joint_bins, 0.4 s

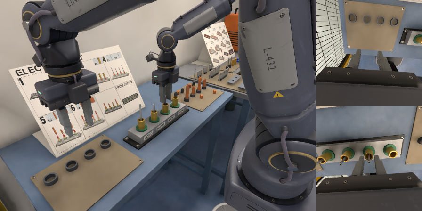R joints -36 49 -4 83 -16 60 42, 470 45 99, 0 0 -100, 0 -100 0, 26. L joints 19 18 0 86 -20 71 -13, 449 412 184, 0 0 -100, 0 -100 0, 42. Torso joints 529. Base. Camera 73 574 448, 55 -67 -50, -77 -64 0

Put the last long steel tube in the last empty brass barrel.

131 106 128 121 129 155 117 61 128 128 128 128 128 128 128 97 128 128 128 128
